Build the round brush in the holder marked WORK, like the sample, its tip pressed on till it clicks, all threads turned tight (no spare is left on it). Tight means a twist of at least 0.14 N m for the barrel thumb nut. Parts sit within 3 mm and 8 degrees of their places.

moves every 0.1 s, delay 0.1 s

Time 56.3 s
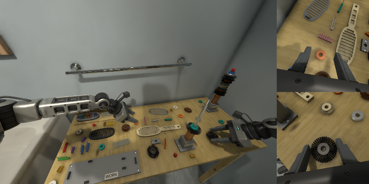C535 R596617317441574532547500588057e626540238 L497608340564575520530500404052e399553296

R496458497
R493453495500498501500
R490452494500497501500
R489453493500496500500
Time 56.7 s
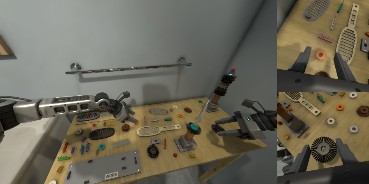C535 R593595315440574530544500590057e628532230 L497608340564575520530500404052e399553296

R488453492500495500500e501487489
R487453492499496500500e500485493
R486453492499496500500
R485454491500496500500
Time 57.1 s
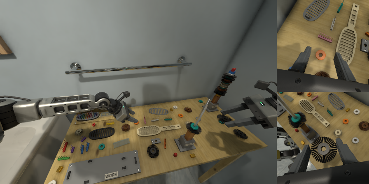C535 R587574312439575526539500592057e628526226 L497607340564575520530500404052e399552296

R484455490500496501500
R481457488500496501500
R478459487500496500500
R475462487500496500500
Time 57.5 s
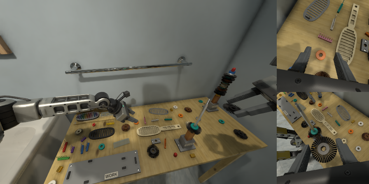C535 R580556308437574523534500594057e628524225 L497607340564575520530500404052e399552296

R473466489500496501500
R476476495
R481485500500499500500e497489507
R490493501
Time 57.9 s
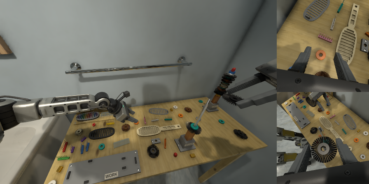C535 R569543304436574520530500595057e627518227 L497607340564575520530500404052e399552296

R497498501
hold
hold
R487500504 L502506501500500500486
R475500507500501500500 L505513502
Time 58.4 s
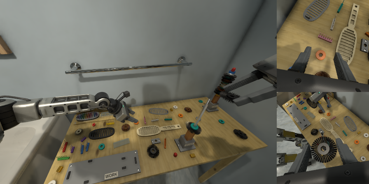C535 R567542305436574520530500595057e626517228 L497608340564575520530500405049e399553297

R472500508 L507519502e508506504
R476501507500501500500 L507522502e509508504
R486507504 L504519501e506508502
R496514501 L501514500e503506500
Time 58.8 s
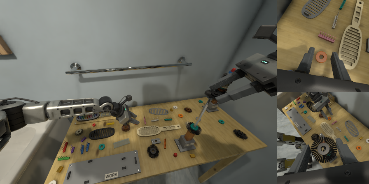C535 R556543308437575521531500595057e625515234 L500617340563575520530500404038e403557298

R501518500 Le501502500
R501520500 L500501500500500500487
R500523500 L500500500
R500526500
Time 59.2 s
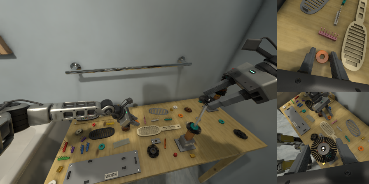C535 R556550308437574521531500595057e625517234 L500619341564575520530500404028e403557298

R500537500
R501547500e502512501 L500499500500500500495
R501548500e502511501 L501491500
R500543500e501510503 L501480499
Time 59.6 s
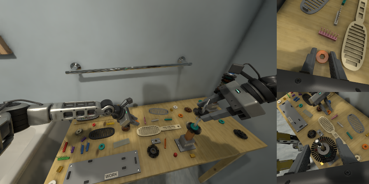C535 R556569308436574521531500595057e626523234 L500618340564575520530500404028e403556298

R500532500 L505468496
R500520500 L510459492500501499500
R500509500 L516457487500502500500
R500503500500501500513 L522459482500502500500
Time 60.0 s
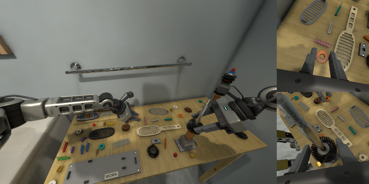C535 R556581308436574521531500595057e626525235 L502605339564574520529500404028e402552299

L526461480500503500500
R502499499500500500505 L527462479500503500500e515486514
R509497497 L527463478500503500500e518485515
R519495495 L527463478500503500500e521485515
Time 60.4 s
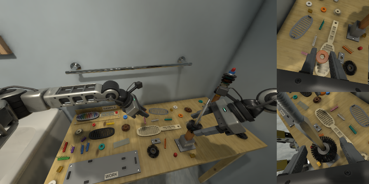C535 R557581308437574521531500595073e627526234 L514586329565574517525500403028e409545305

R529494493 L527463478500503500500
R535494496500502500500 L527463479500502500500
R535500508500506500500 L527462479500503499500
R531508521500509500500 L526462479499503499500
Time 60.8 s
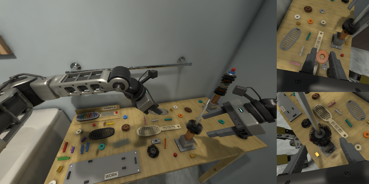C535 R570579306437574523534499594073e628528226 L526569319565574515521501402028e420538312

R530514532499512500500 L526463479499502500500
R530517539500514500500 L527463479500503500500
R528519543500515500500e495501524 L528464481
R524519545500516500500e493501528 L528467484500502500500
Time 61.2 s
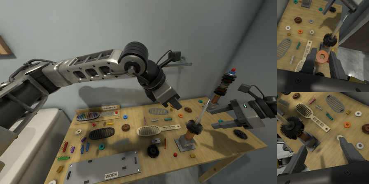C535 R583586321442574534551500586073e627529234 L538552310566574511517500401028e434528316

R517519548500516500500e490503532 L524476491
R510520549500516499500e487505535 L519485497
R502520550500516499500e483505539 L510492501
R497519550501516500500e480506540
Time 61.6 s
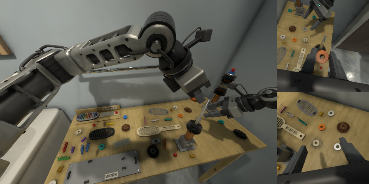C535 R590594342452575546570501572073e621531250 L547543306566575510516500401028e444523316

R494521549501515500500
R493523544500513499500
R494522531500509499500 L500501500
R496519516501506500500
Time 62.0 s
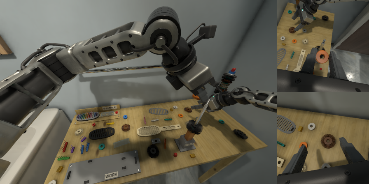C535 R588604361462575555583500556073e611536265 L547543306566574511516500401028e444523316

R498511506
hold
hold
R500500500
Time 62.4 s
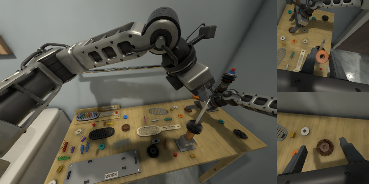C535 R588608364464574557585500553073e610538267 L547543306566574511516500401028e444523316

R500501501500500500486 L502500500
R499506502 L513500502
R497512504 L525500504
R496519505 L528500505
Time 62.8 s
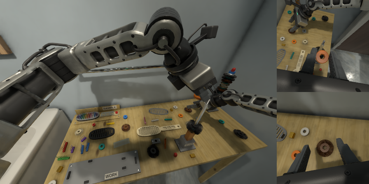C535 R588609365464574557585500553059e609540268 L551543307566575510516500401028e449523316

R496522506 L524500504
R497519503 L514506503
R499513501 L505513501
R500507500 L500517500
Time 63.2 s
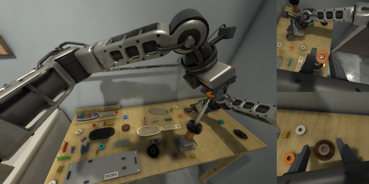C535 R586618366464574557585500553059e605546270 L560545308566575511516500401028e455524315

R500502500500500500487 L499519500e497506501
R500500500 L500521500500501500500
L500524500
L499535500
